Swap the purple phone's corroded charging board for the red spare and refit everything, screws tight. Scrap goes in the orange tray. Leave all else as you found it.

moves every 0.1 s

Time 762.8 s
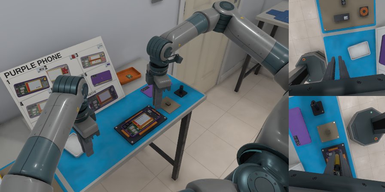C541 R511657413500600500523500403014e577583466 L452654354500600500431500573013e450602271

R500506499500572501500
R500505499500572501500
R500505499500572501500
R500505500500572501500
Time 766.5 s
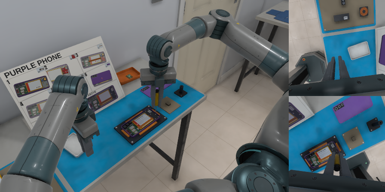C541 R511656413500600500597500523014e576591468 L452654354500600500431500573013e450602271

R500499500500429500500
R501500500500430500500e497511500
R501500499500430500500
R501499499501430500500
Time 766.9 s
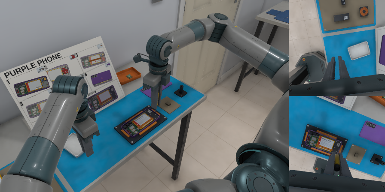C541 R510657413500600500547500588014e575595468 L452654354500600500431500573013e450602271

R501500499501435500500
R501504500500456500500
R502508500500484500500e500500500
R502507500500519500500e502486499
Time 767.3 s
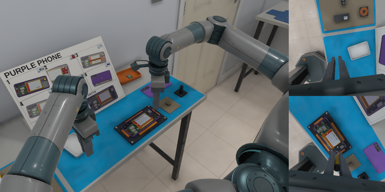C541 R510657413500600500503500600014e574598468 L452654354500600500431500573013e450602271

R502506501500547500500e504480499
R502506501500564500500
R502506501499570500500
R502506501499571500500
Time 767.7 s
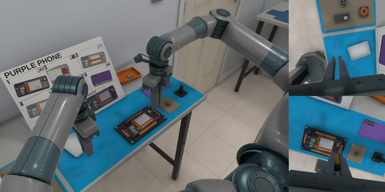C541 R510657413499600500569500573014e576591468 L452654354500600500431500573013e450602271

R502506500499572500500e501490498
R502506500500572500500
R502506500500572500500
R502506500499571500500
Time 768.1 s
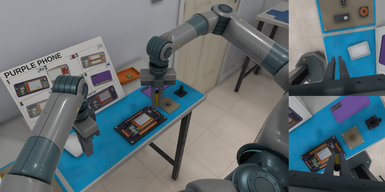C541 R511657413500600501600500496014e576586467 L452654354500600500431500573013e450602271

R502506500499571500500
R502506499499572501500e502490498
R502506499500572501500e501486496
R502506499500572501500e501485495
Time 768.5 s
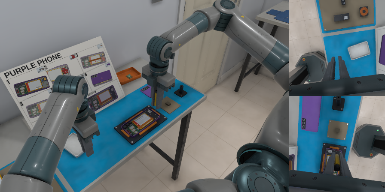C541 R511657413499600501562501422014e577581466 L452654354500600500431500573013e450602271

R501506499499571500500e501486495
R501506499499571500500
R501506499499572501500
R501506499500572501500
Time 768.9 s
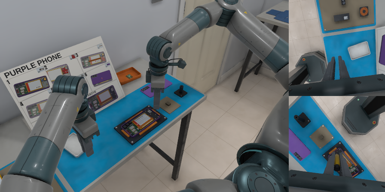C541 R511657413500600500482500402014e577575463 L452654354500600500431500573013e450602271

R500506499500573501500
R500506499500574501500e499482490
R500506499500575501500e499480488
R500505499500575501500e500478487
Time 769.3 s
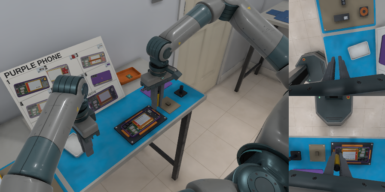C541 R511657412500600500413500451014e578568460 L452654354500600500431500573013e450602271

R500505500500575501500e499479486
R499505500499575501500e499479484
R500505500500576501500
R500505501500566501500
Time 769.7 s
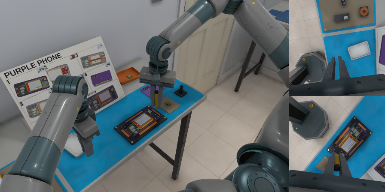C541 R511657412500600500407500537014e578559454 L452654354500600500431500573013e450602271

R500505501500543501500
hold
R500505501500507500500
hold
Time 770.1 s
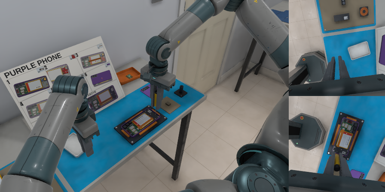C541 R511657412500600500420500560014e578556452 L452654354500600500431500573013e450602271

hold
R501501500501500501500
R501496500500495501500
R501496500500474501500
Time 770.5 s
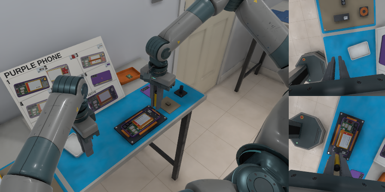C541 R510657412500600500418500557014e578556451 L452654354500600500431500573013e450602271

R502496500500451501500
R503498500500434500500
R502499500500428500500
R502499500500427500500
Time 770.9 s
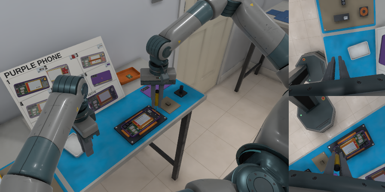C541 R511656412500600500401500484014e579563457 L452654354500600500431500573013e450602271

R502500500500427501500e498524514
R502499501500427501500
R502499501500427500500
R502500501501428500500
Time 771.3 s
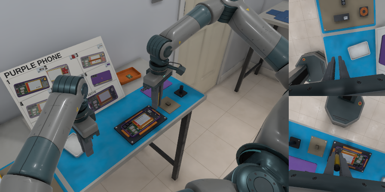C541 R511656413500600500450500413014e578571462 L452654354500600500431500573013e450602271

R501500501501429500500
R501500501500429500500e497520507
R501499500500430500500
R501499500500430500500
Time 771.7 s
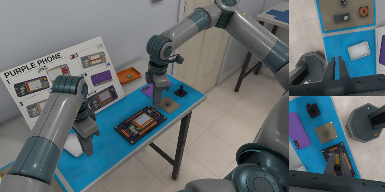C541 R511656413500600500533500406014e578577465 L452654354500600500431500573013e450602271

R502500500500430500500
R501500501500430500500
R501500500500430500500e497517504
R500499500500430500500
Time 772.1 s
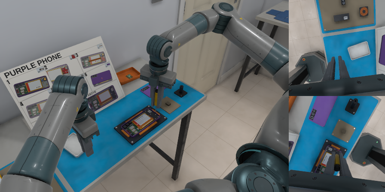C541 R511657413500600500593500462014e577584467 L452654354500600500431500573013e450602271

R500499500500430500500
R501499500501430500500
R501500500501430500500e497514502
R501499500501430500500
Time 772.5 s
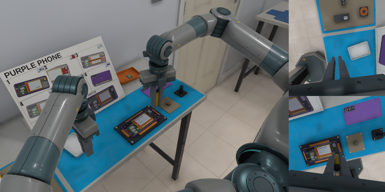C541 R511656413500600500589500545014e576589468 L452654354500600500431500573013e450602271

R501500499500430500500
R501499499500430500500
R501499499500430500500e497511500
R501501499501437500500
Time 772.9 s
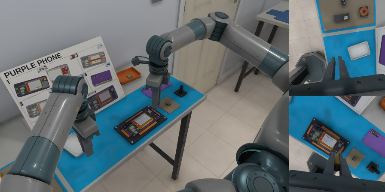C541 R510657413500600500526500597014e575594468 L452654354500600500431500573013e450602271

R501505499501458500500
R501508500500487500500
R501506501500522500500
R501506501500549500500
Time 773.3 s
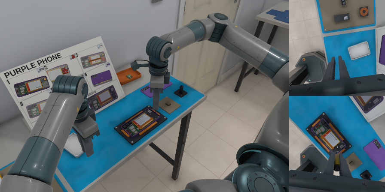C541 R510657413500600500517500599014e575595468 L452654354500600500431500573013e450602271

R502506501500565500500
R502506501499570500500e502493500
R502506501499571501500e503491500
R502506501499572500500e503491500
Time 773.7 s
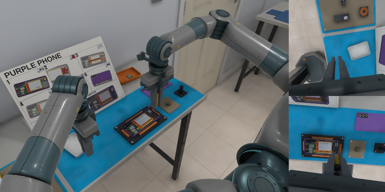C541 R510657413499600500584501555014e575591468 L452654354500600500431500573013e450602271

R502506500500572500500
R502506500500572500500
R503506500500572500500
R503506500499572501500
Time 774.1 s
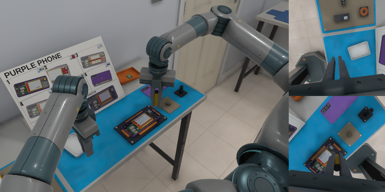C541 R511657413500600501596500473014e576587467 L452654354500600500431500573013e450602271

R502506499499571501500e503490499
R502506499499571501500e502489498
R502506499499571500500e501486496
R501506499499572500500
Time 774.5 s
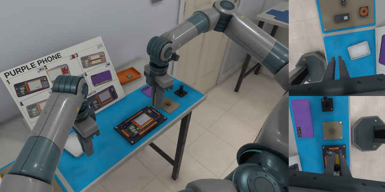C541 R511657413500600501543501410014e577582466 L452654354500600500431500573013e450602271

R501506499499572500500
R501506498499572501500
R501506498500572501500
R500506499500572501500e500485493
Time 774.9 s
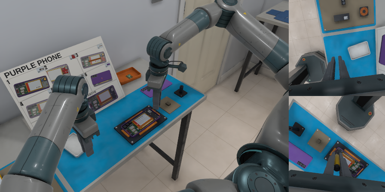C541 R511657413500600501460501408014e577576464 L452654354500600500431500573013e450602271

R500506499500572501500e500484492
R500506499499573501500e501483492
R500506499500574501500e500482490
R499506500500575501500e499481489
